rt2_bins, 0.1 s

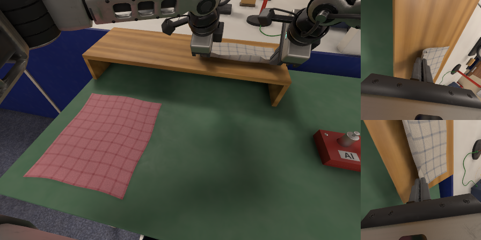R 593 -173 134, 55 1 -83, 83 -3 55, 2. L 601 25 133, 55 -9 -83, 83 -4 55, 2. Base. Head 11 51. Camera 115 14 390, 62 12 -77, 18 -98 0

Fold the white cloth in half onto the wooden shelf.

0 127 128 127 128 128 128 255 127 128 126 128 128 128 254 128 128 128 128 128
